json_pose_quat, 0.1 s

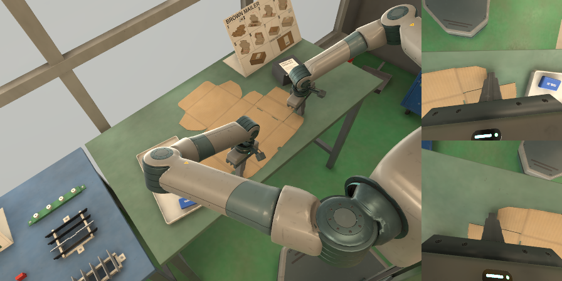R 595 -194 864, 5 -21 -98, -25 94 -22, 0. L 487 216 864, -5 21 -98, -25 95 21, 0. Base. Camera 21 477 1869, 55 -21 -81, -51 -85 -13
{"right": {"position": [0.595, -0.194, 0.864], "rotation": [0.014, -0.126, 0.986, -0.109], "gripper": 0.000}, "left": {"position": [0.487, 0.216, 0.864], "rotation": [0.014, 0.127, -0.986, -0.106], "gripper": 0.000}, "base": [0.000, 0.000, 0.000]}

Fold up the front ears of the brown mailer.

{"right": {"position": [0.593, -0.186, 0.865], "rotation": [0.013, -0.127, 0.986, -0.107]}, "left": {"position": [0.490, 0.208, 0.864], "rotation": [0.014, 0.127, -0.986, -0.105]}}
